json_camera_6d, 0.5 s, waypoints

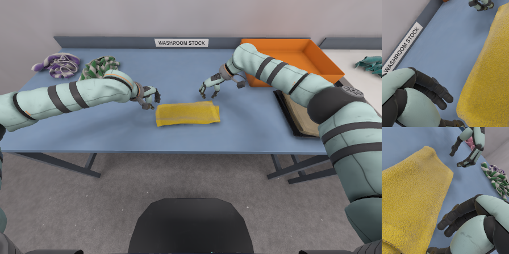R 82 -143 590, -2 53 85, -100 -5 0, 26, tips 13 20 104, 18 59 105, 3 59 105. L -157 -100 555, 2 50 87, -37 81 -45, 26, tips 12 -20 105, 17 -59 106, 3 -59 105. Base. Head 0 46. Camera 1274, 0 -52 -85
{"right": {"position": [0.082, -0.143, 0.590], "rotation": [-0.043, 0.849, -0.527, -0.999, -0.049, 0.002], "gripper": 0.026, "thumb": [0.013, 0.020, 0.104], "index": [0.018, 0.059, 0.105], "middle": [0.003, 0.059, 0.105]}, "left": {"position": [-0.157, -0.100, 0.555], "rotation": [0.928, 0.313, -0.204, -0.373, 0.810, -0.453], "gripper": 0.026, "thumb": [0.012, -0.020, 0.105], "index": [0.017, -0.059, 0.106], "middle": [0.003, -0.059, 0.105]}, "base": [0.000, 0.000, 0.000], "head": [0.001, 0.798]}

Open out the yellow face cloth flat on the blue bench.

{"right": {"position": [0.080, -0.137, 0.603], "rotation": [-0.001, 0.851, -0.525, -1.000, -0.001, -0.001], "gripper": 0.027, "thumb": [0.013, 0.020, 0.104], "index": [0.018, 0.058, 0.105], "middle": [0.002, 0.060, 0.105]}, "left": {"position": [-0.156, -0.088, 0.572], "rotation": [1.000, 0.002, 0.000, -0.002, 0.850, -0.527], "gripper": 0.027, "thumb": [0.012, -0.020, 0.105], "index": [0.017, -0.059, 0.106], "middle": [0.003, -0.059, 0.105]}, "base": [0.000, 0.000, 0.000], "head": [0.001, 0.798]}
